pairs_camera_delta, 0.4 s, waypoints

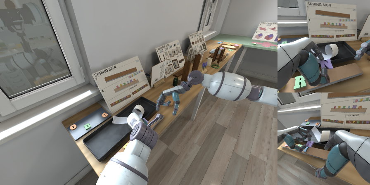R 163 106 743, -25 97 -7, -83 -18 54, 55, tips 21 6 153, 21 110 155, 8 55 93. L 20 178 719, 34 37 87, 75 45 -49, 18, tips 24 -30 134, 26 -81 136, 9 -55 81. Base. Camera 633, -3 -80 -60

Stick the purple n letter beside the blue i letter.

R: position x=+0 y=+1 z=+0 rotation rx=+0.0 ry=+0.0 rz=+0.0 grip=+1 thumb thumb_x=+0 thumb_y=+0 thumb_z=+0 index index_x=+0 index_y=+0 index_z=+0 middle middle_x=+0 middle_y=+0 middle_z=+0 | L: position x=+34 y=+15 z=+24 rotation rx=+0.1 ry=-0.4 rz=+0.6 grip=-15 thumb thumb_x=+0 thumb_y=-2 thumb_z=-1 index index_x=+1 index_y=+6 index_z=-2 middle middle_x=+0 middle_y=+0 middle_z=+0 | base forward=+0 left=+0 turn_left=+0.0
